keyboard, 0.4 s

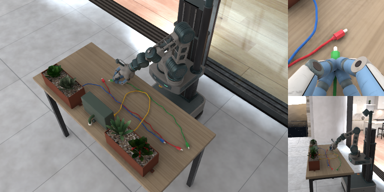R -191 1370 1232, -68 73 9, 60 48 63, 0, tips 0 -8 161, 12 0 161, 0 11 160, -16 0 159. Camera 1415, -1 78 62, 100 1 0

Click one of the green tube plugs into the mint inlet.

> r14 x1 thumb 0 2 -1 index -3 0 -1 middle 0 -3 -2 ring 2 0 -1
